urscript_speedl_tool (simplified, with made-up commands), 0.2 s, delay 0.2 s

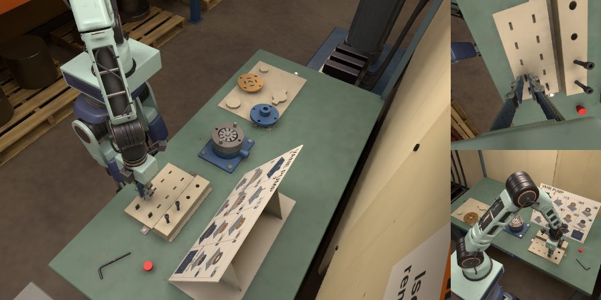R -207 882 525, 0 100 0, 85 0 -53, 16. Base. Camera 924, 3 78 62, 100 -4 0

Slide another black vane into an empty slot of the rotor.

speedl(in_tool([0.000, 0.000, 0.000, 0.00, 0.00, 0.00]), a=5)
rq_move(253)
set_base([0.000, 0.000, 0.00])
